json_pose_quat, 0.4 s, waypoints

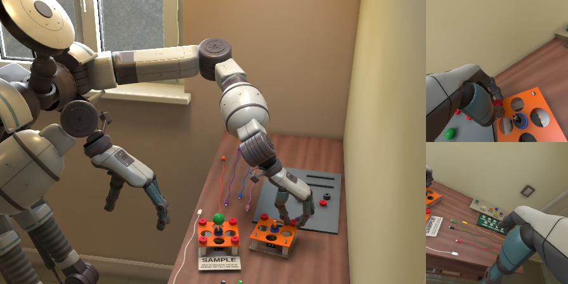R 618 -331 319, 0 0 -100, 100 0 0, 119, tips 21 -14 152, 30 130 154, 6 130 155. L 870 143 71, 0 2 -100, -97 -24 -1, 11, tips 25 -43 152, 34 -76 153, 8 -74 153. Base. Camera 1216 -1279 1059, -35 82 -45, 92 40 1
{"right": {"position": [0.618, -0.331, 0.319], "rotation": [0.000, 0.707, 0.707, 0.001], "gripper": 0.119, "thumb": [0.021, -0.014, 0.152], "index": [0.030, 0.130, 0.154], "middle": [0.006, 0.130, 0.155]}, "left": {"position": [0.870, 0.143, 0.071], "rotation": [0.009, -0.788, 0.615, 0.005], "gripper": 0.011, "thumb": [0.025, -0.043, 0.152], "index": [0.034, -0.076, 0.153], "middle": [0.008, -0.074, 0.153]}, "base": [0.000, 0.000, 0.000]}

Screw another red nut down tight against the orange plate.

{"right": {"rotation": [0.000, 0.707, 0.707, 0.000]}, "left": {"position": [0.872, 0.146, 0.073], "rotation": [0.003, -0.574, 0.819, -0.001], "gripper": 0.000, "thumb": [0.024, -0.073, 0.139], "index": [0.031, -0.060, 0.148], "middle": [0.008, -0.060, 0.146]}}
